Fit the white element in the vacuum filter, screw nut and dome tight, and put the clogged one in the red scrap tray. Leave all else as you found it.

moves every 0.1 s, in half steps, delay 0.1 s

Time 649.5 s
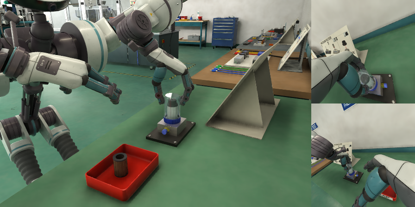C522 R458546393521569569595500470119t522486652i530630654m506630654e315518319 L515566431500600501400500504045t521474653i534408654m509409654e530477532

L502500500496576501500t504467491i498518496m500516495
L502498500498576500500t503468491
L502498500498576502500t503469492i499517497m501515496e493584592
L502498498498574502500
L500498498497574503500t503470492
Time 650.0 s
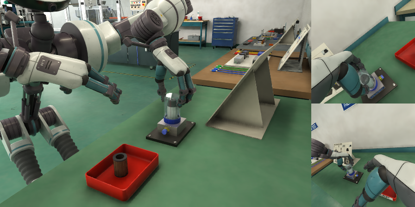C522 R459546393521569569595500470119t522486652i530630654m506630654e315518319 L515566431501600501424499565045t521475653i534408654m508410654e529494557

L498498498497576503500
L498498498498576502500t503471493i498515497m500513496
L498498498498576502500t502472493
L496498499498574502500
L496498499498566502500e506518499
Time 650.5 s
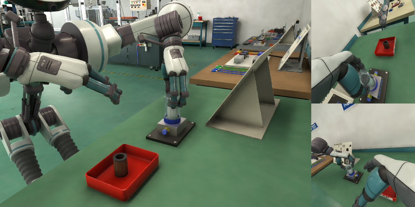C522 R459546393521569569595500470119t522486652i530630654m506630654e315517319 L516566431501600501480500598046t523475653i533408655m509410654e527507569

L498498500500480500500
Lt493472493m501509497
L494498501
hold
Lm500513496
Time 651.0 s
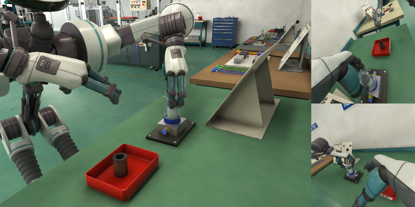C522 R458546393521569569595500470119t522486652i530630654m506630654e315518319 L516566430501600500484500599046t520475653i534408655m509409655e527508570

L500498498502504500500t502470492i498516496m500515495
L498496498502514502500
L497494497500524502500
L498494498500530502500t500468491i498517496
L498494498500528502500t499466490
